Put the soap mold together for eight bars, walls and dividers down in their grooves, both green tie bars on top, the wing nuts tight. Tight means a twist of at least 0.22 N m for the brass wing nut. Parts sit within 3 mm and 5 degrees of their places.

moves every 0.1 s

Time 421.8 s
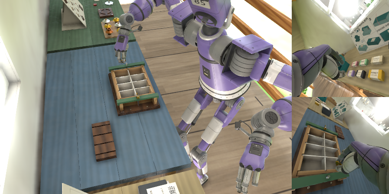C543 R468703548495600495473494404008t516536624i523557626m506560626r490537562e531636615 L575677341490583444552552568022t515472624i523435625m507434625r490460566e664649413

R511517521
R505512510501499499500
hold
hold
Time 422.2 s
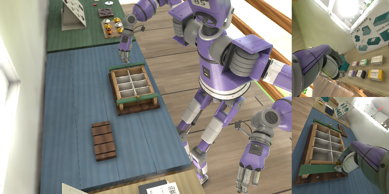C543 R471708553496600495474495404008t516536624i523557626m506560626r490537562e535636616 L575677341490583444552552568022t515472624i523435625m507434625r490460566e664649413

hold
R500503500
R501506499500499499500
R501507499
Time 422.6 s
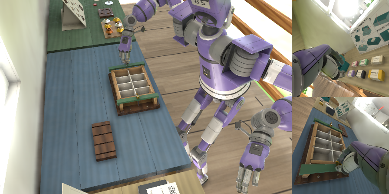C543 R471709553497600496475495403008t516536624i523557626m506560626r490537562e534636616 L575677341490583444552552568022t515472624i523435625m507434625r490460566e664649413

R500508500
R500509501
R500508500
R500505500
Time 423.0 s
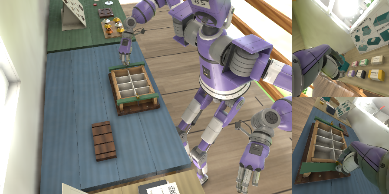C543 R471713553497600495475495403008t516536624i523557626m506560625r490537562e533637616 L575677341490583444552552568022t515472624i523435625m507434625r490460566e663649413

R500502500
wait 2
R500500500t500505499i500498500m500496499r500499501
Rt499500500i500501500m500499500r500500499
R500500500t500499500m500501500r500501500
R500498500t500499500i500502500m500502500r500501500
R501490501499499500500t500498500i500502500m500502500
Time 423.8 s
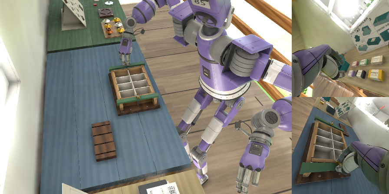C543 R471712553497600496475495403011t516534625i524558626m506562626r490538562e533637616 L575677341490583444552552568022t515472624i523435625m507434625r490460566e663649413

R501482502498497500500t500497500i500503500m500503500
R502486503494492500500t500492500i500509500m500507500r500501501
R501494505490488500500m500505500r500501503
R501499507488486500500r500502503
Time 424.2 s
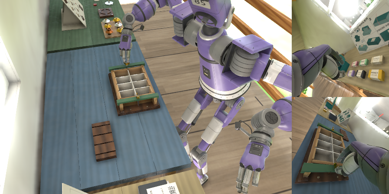C543 R472707554498599487485487402024t516528625i524566626m506568626r490538563e535640616 L576677341490583444552552568022t515472624i523435625m507434625r490460566e664649413

R502499507488486500500t499498500
R503499506488485500500r500501501
R502499506488486500500
R501499505489488500500r500500501
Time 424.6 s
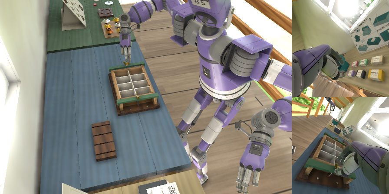C543 R473707556501596472503472404027t515526625i524568626m506568626r490540565e533646616 L576677341490583444552552568022t515472624i523435625m507434625r490460566e664649413

R501499504492491499500
R500500502496495499500
R500501501499498500500
hold
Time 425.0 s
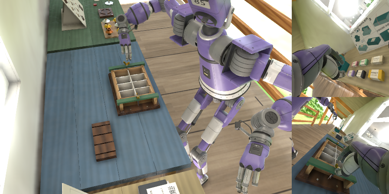C543 R473706557506593463513462408027t515526625i524568626m506568626r490540566e530648615 L575677341490583444552552568022t515472624i523435625m507434625r490460566e664649413

hold
Rt501500500m500500499
Rt515507500i501513501m500505501r500500501
Rt540524492i502536497m500528504r500499515
Rt550543477i503561482m500559496r497525547
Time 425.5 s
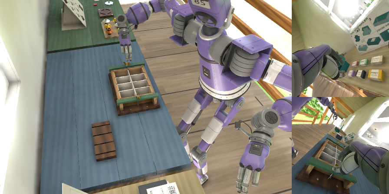C543 R473706557506593463513463408032t532532625i525582627m506577628r490539570e530648615 L575677341490583444552552568022t515472624i523435625m507434625r490460566e663649413

Rt536557461i502558474m498571479r493577547
Rt502558455m498550478r493598518
Rt492537470i500516486r495581483
Rt489517487i499503497m500509492r499529486
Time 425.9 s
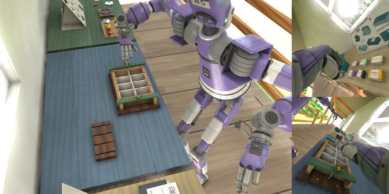C543 R473706557506593463513463408030t563598578i527640601m504646609r483633609e530648615 L575677341490583444552552568022t515472624i523435625m507434625r490460566e663649413

Rt495501500i496491509m500497502r500506495
Rt496487510i491460526m499461518r501475515
Rt489472513i491429527m500413506r504432512
Rt478460508i495422514m501407469r507408478
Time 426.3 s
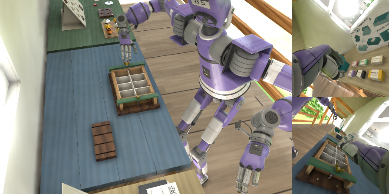C543 R473706557506593463513463408000t554590586i518604625m504605625r484610618e530648615 L575677341490583444552552568022t515472624i523435625m507434625r490460566e663649413

Rt469457496i499449501m502439450r506429452
Rt477469494r504470453
Rt485482494i500496499
Rt493494497i500499500m501499496r500500492
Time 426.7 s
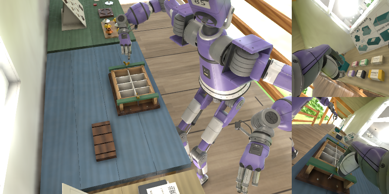C543 R473706557506593463513463408000t526546583i517551626m506544576r490540569e530648615 L575677341490583444552552568022t515472624i523435625m507434625r490460566e663649413

Ri500497499
R500500500500496500500t498499499i500497499
R499501500500493500500
R499502499500490500500
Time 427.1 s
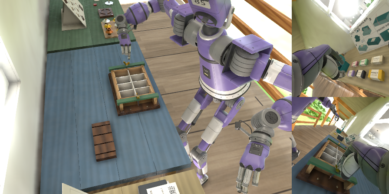C543 R473706557507593463518463409000t522545581i517548625m507544574r490540566e528648615 L576677342490582444552552568022t515472624i523435625m507434625r490460566e664649413

R499502499500489500500
R499502499500488500500
R499502499500488500500
R499502499500488499500
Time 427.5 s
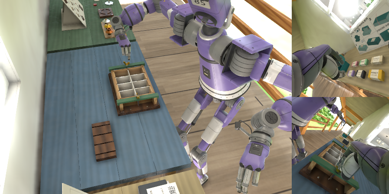C543 R473707557513593465533462413000t521545581i517548625m507544574r490540566e521648613 L575677342490583444552552568022t515472624i523435625m507434625r490460566e663649413

R499502500500488500500
R499502500500488500500
R499502499501488500500
R499503499501489500500
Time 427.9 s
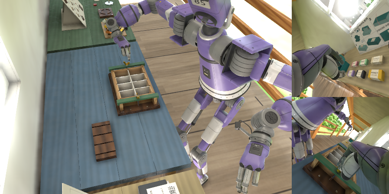C543 R473708557519593468547462420000t521545581i517548625m507544574r490540566e513648610 L575677342490583444552552568022t515472624i523435625m507434625r490460566e663649413

R500504499500490500500
R500506500500491500500
R499506499500492500500
R499507499500492500500
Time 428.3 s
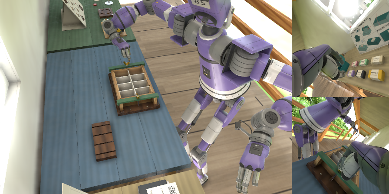C543 R473710556523593471557462427000t521545581i517548625m507544574r490540566e508648607 L575677342490583444552552568022t515472624i523435625m507434625r490460566e663649413

R500506498500493500500
R503504491500496500500
R504502483
R498500479
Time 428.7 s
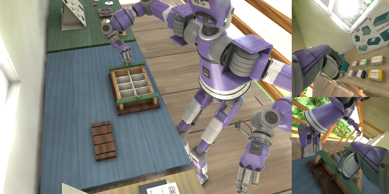C543 R474712553525593472562462431000t521545581i518546624m507544574r490540566e505648605 L575677342490582444552552568022t515472624i523435625m507434625r490460566e663649413

R488500482500500500500i500501500
R480500491i500502501
R477500501i500501500
R482500512i500499500
